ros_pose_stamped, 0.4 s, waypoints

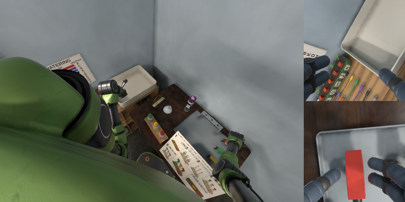R 569 -427 61, -8 -19 -98, -93 37 0, 36, tips 0 -27 145, 12 26 147, -12 26 146. L 398 482 412, 46 63 -63, 14 -75 -65, 66, tips 0 42 145, 12 -41 147, -12 -41 146. Base. Camera 93 33 1043, 45 26 -86, 50 -87 0
right_pose: {position: {x: 0.5691, y: -0.4267, z: 0.0613}, orientation: {x: 0.558, y: -0.824, z: 0.056, w: 0.086}}
right_gripper: {position: 0.0362}
right_thumb: {thumb_x: 0.0000, thumb_y: -0.0272, thumb_z: 0.1452}
right_index: {index_x: 0.0115, index_y: 0.0264, index_z: 0.1466}
right_middle: {middle_x: -0.0115, middle_y: 0.0257, middle_z: 0.1464}
left_pose: {position: {x: 0.3979, y: 0.4824, z: 0.4124}, orientation: {x: -0.902, y: 0.017, z: -0.248, w: 0.353}}
left_gripper: {position: 0.0657}
left_thumb: {thumb_x: 0.0000, thumb_y: 0.0420, thumb_z: 0.1454}
left_index: {index_x: 0.0115, index_y: -0.0407, index_z: 0.1465}
left_middle: {middle_x: -0.0115, middle_y: -0.0409, middle_z: 0.1465}
base: {forward: 0.0000, left: 0.0000, turn_left: 0.000}

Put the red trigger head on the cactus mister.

right_pose: {position: {x: 0.5680, y: -0.4273, z: 0.0592}, orientation: {x: 0.558, y: -0.824, z: 0.057, w: 0.086}}
right_gripper: {position: 0.0278}
right_thumb: {thumb_x: 0.0000, thumb_y: -0.0233, thumb_z: 0.1452}
right_index: {index_x: 0.0115, index_y: 0.0214, index_z: 0.1466}
right_middle: {middle_x: -0.0115, middle_y: 0.0207, middle_z: 0.1464}
left_pose: {position: {x: 0.3975, y: 0.4827, z: 0.4124}, orientation: {x: -0.902, y: 0.017, z: -0.248, w: 0.353}}
left_gripper: {position: 0.0665}
left_thumb: {thumb_x: 0.0000, thumb_y: 0.0428, thumb_z: 0.1452}
left_index: {index_x: 0.0115, index_y: -0.0404, index_z: 0.1465}
left_middle: {middle_x: -0.0115, middle_y: -0.0412, middle_z: 0.1465}
base: {forward: 0.0001, left: -0.0001, turn_left: 0.000}
